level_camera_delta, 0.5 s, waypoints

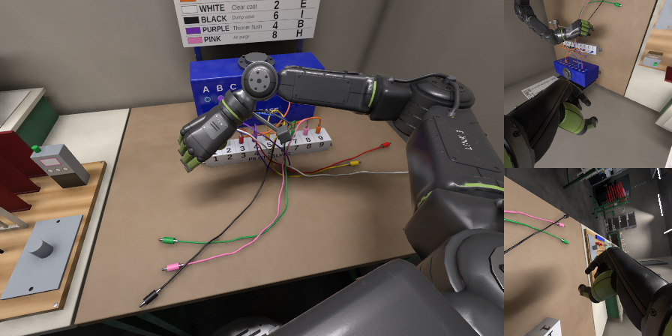R -124 379 347, -47 86 22, -57 -10 -82, 14, tips 15 27 124, 15 67 125, 6 44 74, -10 40 66, -21 39 60. L -417 22 399, -37 59 72, -84 -54 1, 14, tips 15 -26 124, 15 -68 126, 6 -43 74, -10 -40 66, -21 -39 60. Base. Head -26 49. Camera 505, 0 75 66, 100 0 0

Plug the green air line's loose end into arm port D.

R445537383499450468501t500500500i500500500m500500499r500500500l500500500 L499500500500500500499t501501500i500500500m500500500r500500500l500500500 B500500500 E501500
